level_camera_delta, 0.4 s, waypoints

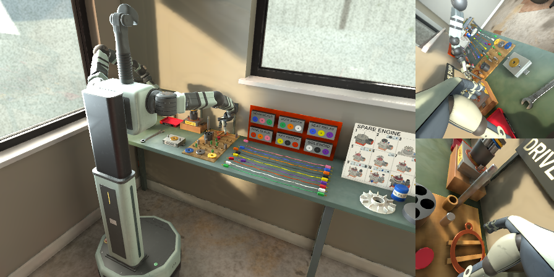R 118 810 1715, -1 100 0, -33 0 95, 81, tips 13 -10 103, 20 88 105, 5 89 105, -9 34 55. L -350 625 1807, 0 100 0, -92 0 39, 81, tips 13 10 103, 18 -89 104, 3 -89 105, -11 -90 102. Base. Camera 1638, 1 46 89, 100 -2 0

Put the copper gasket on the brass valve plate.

R500525500500500500500t500500500i500500500m500500500r500500500 L500500500 B500500500
